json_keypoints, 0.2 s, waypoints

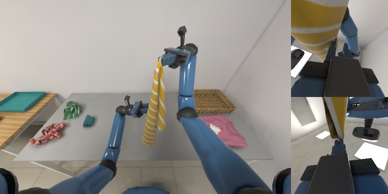R 454 -60 1514, -73 68 8, -68 -73 0, 2. L 480 -39 1240, -22 -89 41, 97 -24 -1, 24. Base. Head 0 42. Camera 114 0 1650, 74 0 -67, 0 -100 0
{"right": {"points": [540.7, -141.9, 1503.8, 461.0, -52.1, 1513.7, 446.0, -68.1, 1513.8]}, "left": {"points": [506.3, 67.3, 1190.7, 501.1, -44.4, 1239.4, 458.7, -33.7, 1239.7]}, "base": [0.0, 0.0, 0.000], "head": [0.000, 0.734]}

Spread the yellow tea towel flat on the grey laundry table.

{"right": {"points": [540.9, -141.9, 1503.8, 460.6, -52.7, 1513.8, 446.6, -67.6, 1513.9]}, "left": {"points": [503.6, 61.3, 1193.3, 498.4, -50.4, 1242.1, 456.0, -39.7, 1242.4]}, "base": [-0.1, -0.1, 0.000], "head": [0.000, 0.736]}
